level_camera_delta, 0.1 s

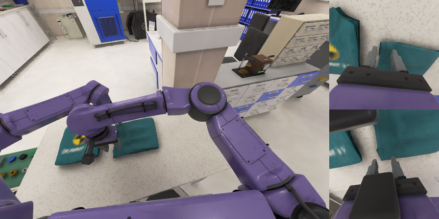R -222 463 181, 0 100 0, 97 0 22, 40. L -256 481 310, 0 100 0, 97 0 22, 40. Base. Head -5 50. Camera 539, 0 77 64, 100 0 0

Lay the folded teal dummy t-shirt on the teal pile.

R498500499500500500500 L499500500 B500500500 E499500
